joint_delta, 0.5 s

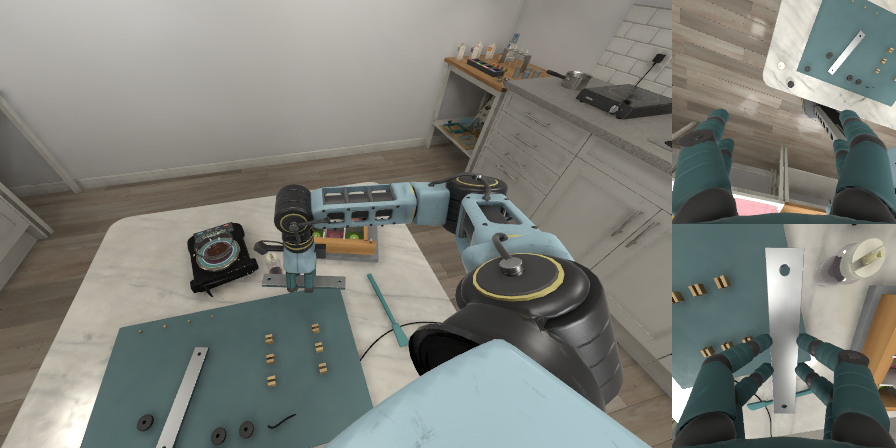R joints 51 60 -65 116 -111 90 -83, 413 -234 118, 1 0 -100, 72 -70 0, 24, tips 19 -19 130, 19 21 131, -19 20 131, -19 -20 131. L joints 169 69 -135 102 121 -115 109, 359 372 475, 0 0 -100, -19 -98 0, 112, tips 19 66 131, 19 -66 131, -19 -66 131, -19 66 131. Torso joints 811. Base. Head -43 46. Camera 112 -54 653, 51 -48 -71, -68 -73 0

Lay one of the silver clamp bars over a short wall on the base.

R501636579419596497675485t500518493i500471487m500472487r500527488 B500500500
